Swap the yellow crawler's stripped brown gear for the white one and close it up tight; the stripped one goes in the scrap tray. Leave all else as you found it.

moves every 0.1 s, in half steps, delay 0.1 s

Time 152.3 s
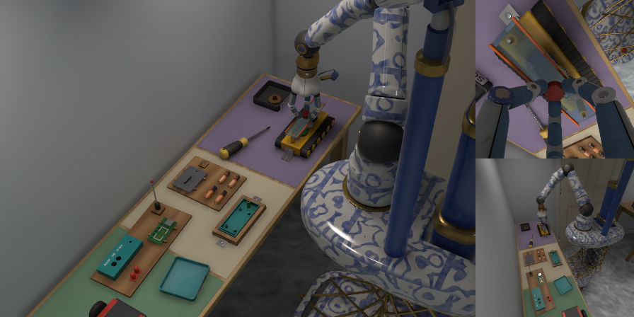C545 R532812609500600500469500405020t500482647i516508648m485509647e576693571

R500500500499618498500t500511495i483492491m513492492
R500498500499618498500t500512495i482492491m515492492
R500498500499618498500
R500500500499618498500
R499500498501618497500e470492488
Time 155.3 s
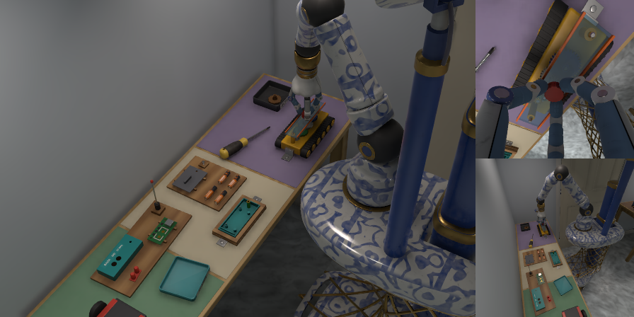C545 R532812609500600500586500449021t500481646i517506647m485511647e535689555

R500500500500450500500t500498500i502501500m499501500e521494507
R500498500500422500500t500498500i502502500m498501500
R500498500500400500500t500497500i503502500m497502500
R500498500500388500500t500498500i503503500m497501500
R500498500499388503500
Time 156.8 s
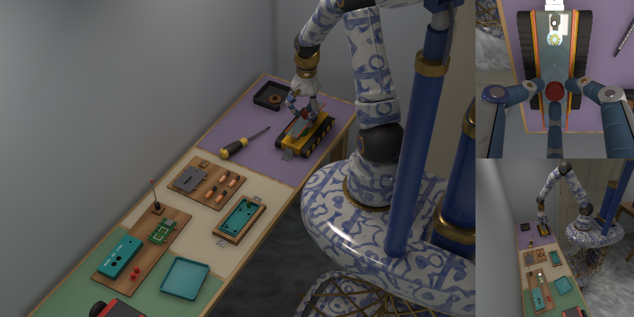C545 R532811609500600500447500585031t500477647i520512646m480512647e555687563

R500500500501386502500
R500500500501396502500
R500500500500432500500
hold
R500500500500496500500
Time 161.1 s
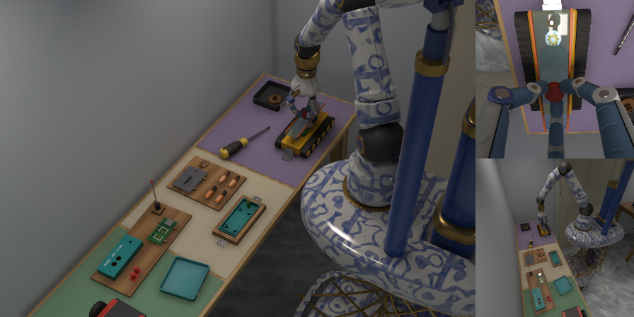C545 R532812609500600500458500591018t500483646i515507645m487511646e555687563

Rt501525486
R502498499500498500500t501513494i481497491m515485490
R502500499500490500500t500500499i500499500m501500500
R500500500500482500500t500499500i501500500m499500500
R500498500500480500500t500498500i501501500m499500500
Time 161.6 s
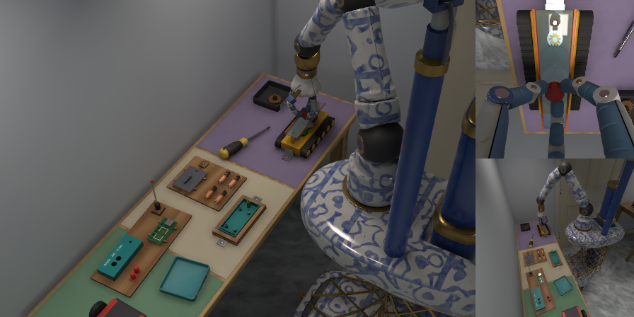C545 R532812609500600500453500588021t500481646i517507646m486512647e555687563

R500492500500482500500t500498500m498500500
R502484499i501501499m498501499
R502466499500496500500t500492500i507505499m491503499
R499446498500494500500t500486500i513509500m486505500
R504430489500480500500t500482500i516511501m483507500
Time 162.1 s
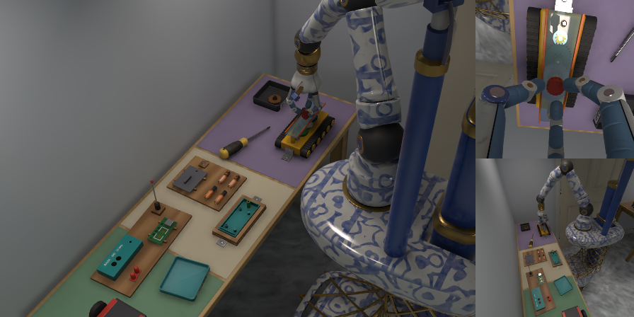C545 R532807609500600501444500583032t500475646i521510645m480514646e557685561

R511420472498464501500t500482500i516511501m483508500
R520424446498450501500t500486500i513508500m486507500
R530440421500438500500i508505500
R534464410500440500500
R534482415497452499500
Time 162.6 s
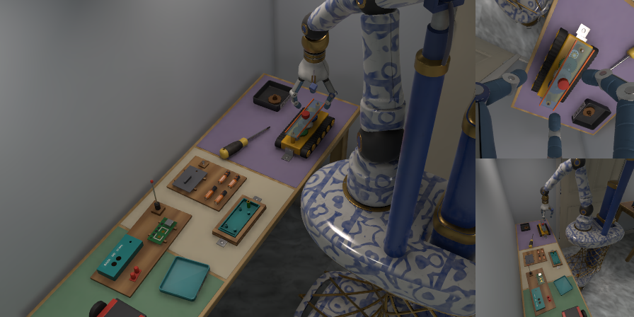C545 R537789596500600501416499554078t500453646i540523646m460523646e563675543

R524496435497468499500
R516500459497482499500
R509500478499490498500
R505500491
hold
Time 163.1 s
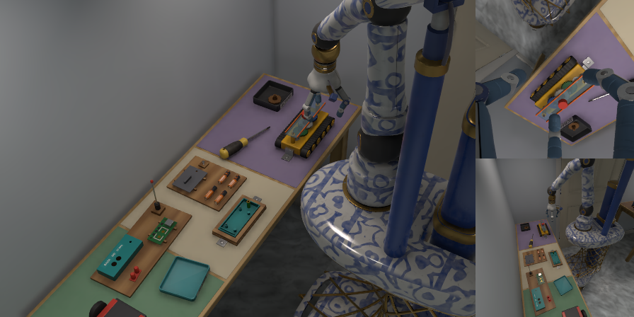C545 R542788584500600501406500534079t500452646i541524646m459524646e565671528

hold
R500500500
hold
hold
hold
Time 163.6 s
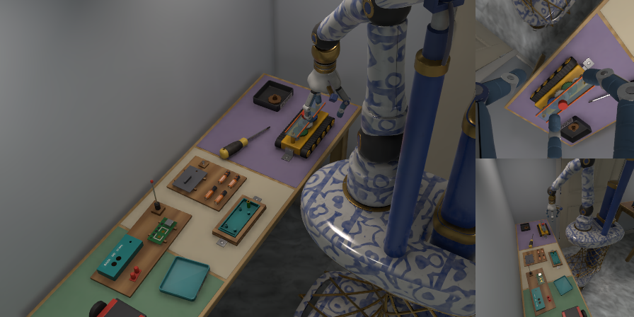C545 R542788584500600500406500535079t500452646i541524646m459524646e565671528

hold
hold
hold
hold
hold
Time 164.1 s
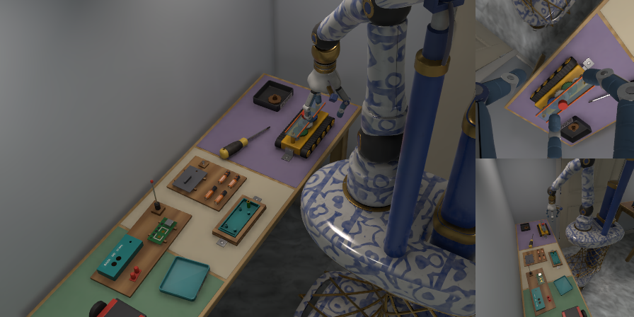C545 R542788584500600500406500535079t500452646i541524646m459524646e565671528

done
